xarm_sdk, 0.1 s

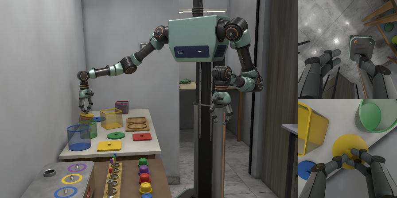R 433 -618 937, -1 5 -100, 99 11 0, 0, tips 0 -7 142, 12 16 147, -12 3 142. L 261 257 972, 0 0 -100, 0 -100 0, 31, tips 0 24 146, 12 -23 147, -12 -23 147. Base. Camera 1410 800 1323, -74 -65 -19, -66 75 -3
right.set_servo_cartesian([432.6, -618.0, 937.0, -179.9, -2.8, 96.4])
right.set_gripper_position(0)
right.move_thumb(0.0, -7.2, 141.7)
right.move_index(11.5, 15.6, 146.6)
right.move_middle(-11.5, 2.8, 141.9)
left.set_servo_cartesian([261.5, 256.9, 972.4, -180.0, 0.1, 0.0])
left.set_gripper_position(206)
left.move_thumb(0.0, 24.5, 145.7)
left.move_index(11.5, -23.2, 146.6)
left.move_middle(-11.5, -23.2, 146.6)
base.move(0.0, 0.0, 0.0)

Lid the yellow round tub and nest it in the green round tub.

right.set_servo_cartesian([438.6, -610.6, 971.5, -180.2, -3.0, 96.4])
right.move_thumb(0.0, 3.1, 137.4)
right.move_index(11.5, -1.2, 140.8)
right.move_middle(-11.5, -0.7, 140.2)
left.set_servo_cartesian([261.8, 256.3, 972.1, -179.9, 0.1, 0.0])
left.set_gripper_position(207)
left.move_thumb(0.0, 25.2, 146.2)
left.move_index(11.5, -23.2, 147.0)
left.move_middle(-11.5, -23.2, 147.0)
base.move(-0.1, 0.1, 0.0)
